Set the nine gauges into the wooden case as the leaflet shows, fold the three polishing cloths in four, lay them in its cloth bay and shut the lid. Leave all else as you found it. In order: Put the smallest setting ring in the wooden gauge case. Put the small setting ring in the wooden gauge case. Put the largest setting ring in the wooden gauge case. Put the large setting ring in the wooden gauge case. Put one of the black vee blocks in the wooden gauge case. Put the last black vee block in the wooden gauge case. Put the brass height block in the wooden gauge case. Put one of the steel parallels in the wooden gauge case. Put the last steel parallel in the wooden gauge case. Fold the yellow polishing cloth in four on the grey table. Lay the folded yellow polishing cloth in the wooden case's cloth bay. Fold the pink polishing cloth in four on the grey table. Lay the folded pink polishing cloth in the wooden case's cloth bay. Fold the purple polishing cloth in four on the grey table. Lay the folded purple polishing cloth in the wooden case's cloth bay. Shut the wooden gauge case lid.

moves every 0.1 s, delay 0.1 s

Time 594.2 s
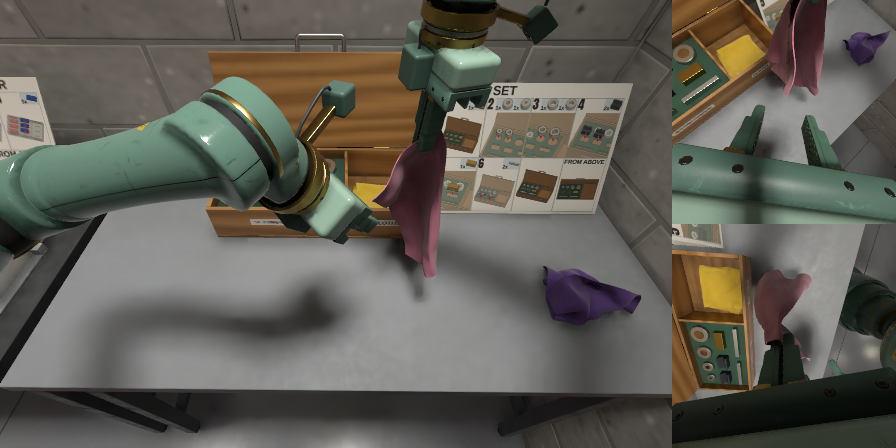C550 R528567334500600500530500405002e586501291 L507579319546578542560507421045e413561300 E500550

hold
hold
hold
L506498504501500500487
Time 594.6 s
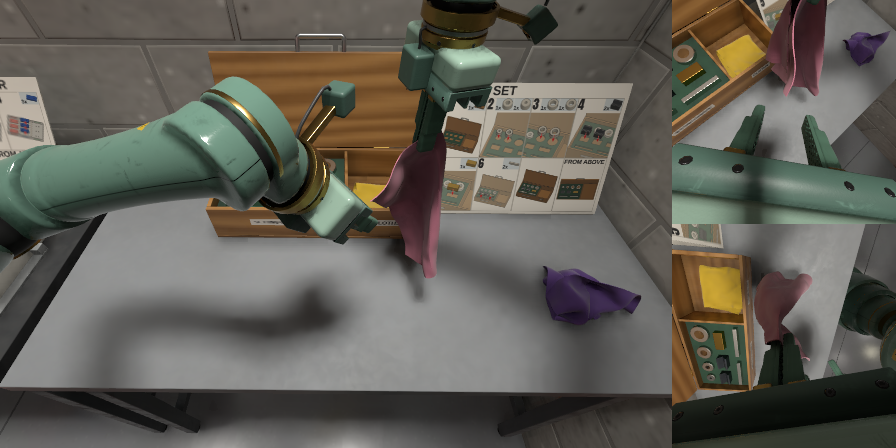C550 R528567334500600500530500405002e586501291 L507579319546578542560507421045e413561300 E500550

L513497509
L517497512500500500500
L516498512
L513502510
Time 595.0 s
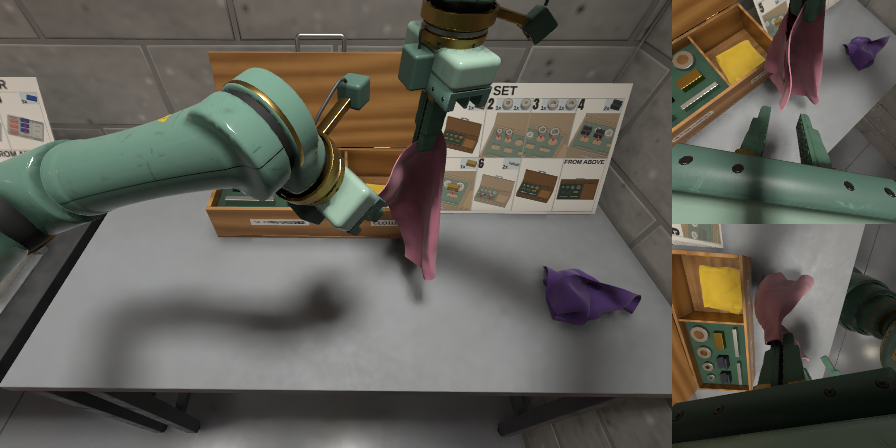C550 R528567334500600500530500405002e585501291 L512579323546578543560508421032e418560302 E500550

L510507508
L506506505
hold
hold
